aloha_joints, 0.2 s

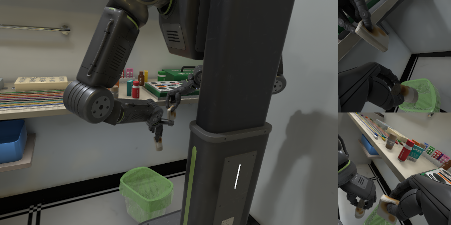R joints 2 38 -56 128 12 -55 39, 290 -20 782, -11 23 -97, 84 54 3, 4, tips 13 31 103, 20 47 105, 6 47 104, -9 36 47, -18 35 43. L joints -12 31 -54 108 -19 -39 39, 265 48 661, 7 -5 -100, -83 55 -9, 16, tips 13 -24 105, 20 -53 105, 5 -52 105, -8 -34 54, -17 -33 49. Torso joints 742. Base. Camera -524 409 1107, 83 -43 -35, -43 -90 7
[-0.215, 0.548, -0.944, 1.884, -0.324, -0.677, 0.688, 0.20, 0.013, -0.024, 0.105, 0.020, -0.053, 0.105, 0.005, -0.052, 0.105, -0.008, -0.034, 0.054, -0.017, -0.033, 0.049, 0.040, 0.667, -0.981, 2.230, 0.207, -0.967, 0.672, 0.05, 0.013, 0.031, 0.103, 0.020, 0.047, 0.105, 0.006, 0.047, 0.104, -0.009, 0.036, 0.047, -0.018, 0.035, 0.043, 0.742, 0.000, 0.000, 0.000]

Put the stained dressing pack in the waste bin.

[-0.215, 0.548, -0.943, 1.884, -0.325, -0.677, 0.689, 0.18, 0.013, -0.026, 0.104, 0.020, -0.054, 0.105, 0.005, -0.052, 0.105, -0.008, -0.034, 0.053, -0.017, -0.033, 0.049, -0.071, 0.632, -1.009, 2.075, -0.033, -0.831, 0.665, 0.00, 0.014, 0.039, 0.101, 0.019, 0.043, 0.103, 0.005, 0.043, 0.102, -0.009, 0.036, 0.047, -0.018, 0.035, 0.043, 0.742, 0.000, 0.000, 0.000]
